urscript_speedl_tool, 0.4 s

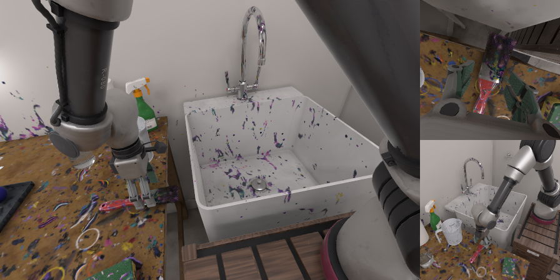R -211 417 333, 1 100 -1, 17 -1 -99, 72. Camera 1257, -5 61 79, 100 8 0

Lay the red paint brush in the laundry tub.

speedl(in_tool([0.002, 0.000, 0.044, 0.00, 0.00, 0.00]), a=5)
rq_move(91)
